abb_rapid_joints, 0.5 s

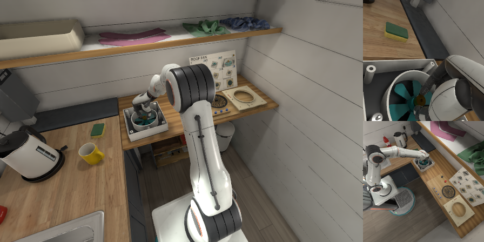R joints 2 30 95 35 42 -89, 715 86 70, 0 1 -100, 74 68 0, 14, tips 19 43 176, 23 93 177, 10 63 99, -14 58 89, -31 58 80. Torso joints 558. Camera 16 125 725, 63 -27 -73, -40 -92 0
MoveAbsJ [2.2,30.3,94.7,35.3,42.2,-89.1], vmax, fine, tool0;
g_MoveTo 13.6;
Set_thumb [19.5,43.1,176.0];
Set_index [22.6,92.7,177.3];
Set_middle [9.6,63.4,99.1];
Set_ring [-14.1,58.5,88.5];
Set_little [-30.9,57.7,80.0];
Set_torso [558.2];

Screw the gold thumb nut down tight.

MoveAbsJ [2.2,30.3,94.6,35.2,42.2,-89.1], vmax, fine, tool0;
g_MoveTo 0.0;
Set_thumb [4.5,56.7,175.2];
Set_index [37.3,79.4,176.4];
Set_middle [9.6,63.3,98.7];
Set_ring [-14.1,58.5,88.7];
Set_little [-30.3,57.8,79.5];
